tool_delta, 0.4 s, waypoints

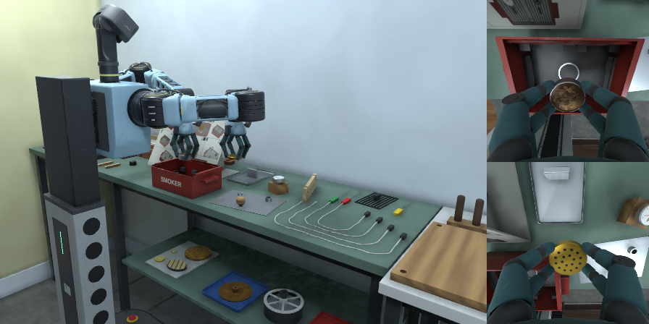R -30 369 1477, 0 100 -1, 78 0 -63, 36, tips 20 -25 130, 19 27 130, -19 29 131, -19 -28 131. L -224 365 1463, 0 100 0, 78 0 -63, 34, tips 19 25 131, 19 -26 131, -19 -24 131, -19 24 131. Base. Camera 502, 0 26 97, 100 -1 0

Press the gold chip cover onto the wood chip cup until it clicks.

R500500500500500500485t499524491i504459479m504456477r504543477 L499502551500500500485t499485496i502525491m502524491r502476491 B500500500
